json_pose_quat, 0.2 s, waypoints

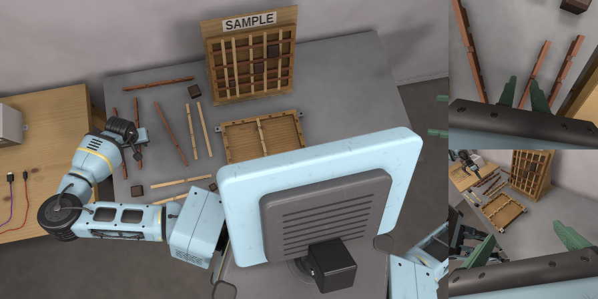R 531 -314 350, 5 82 -58, 100 -9 -3, 110. L 190 596 87, 0 -1 -100, -54 84 -1, 27. Base. Camera 59 201 1113, 21 7 -98, 32 -95 0
{"right": {"position": [0.531, -0.314, 0.350], "rotation": [0.321, -0.660, -0.594, -0.330], "gripper": 0.110}, "left": {"position": [0.190, 0.596, 0.087], "rotation": [0.003, 0.279, -0.960, 0.004], "gripper": 0.027}, "base": [0.000, 0.000, 0.000]}

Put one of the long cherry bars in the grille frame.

{"left": {"position": [0.178, 0.651, 0.079], "rotation": [0.004, 0.278, -0.961, 0.001]}}
